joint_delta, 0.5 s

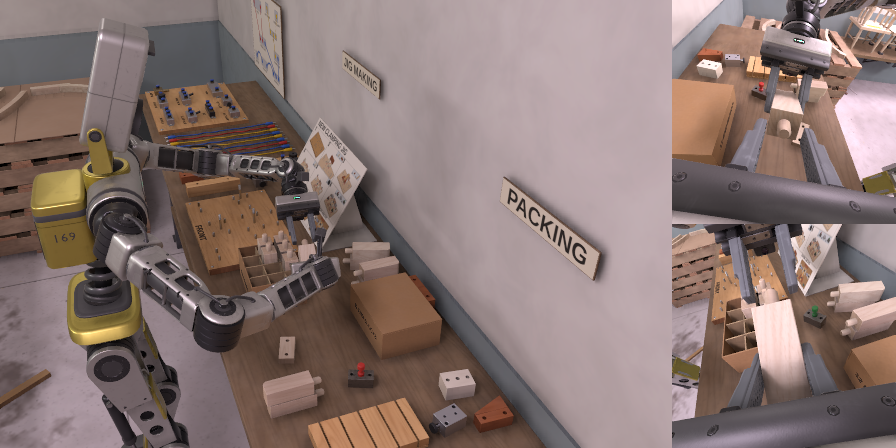R joints 67 60 -79 96 -48 50 -74, 471 -148 195, 11 84 -53, 99 -12 3, 40. L joints 63 23 -63 83 -71 58 -56, 478 -73 236, -8 -88 -48, -99 11 -3, 40. Torso joints 477. Base. Camera 110 -1416 1136, 27 81 -53, 95 -32 0

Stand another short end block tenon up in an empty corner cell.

R500500500500500500500490 L496484492492490488501460 B500500500
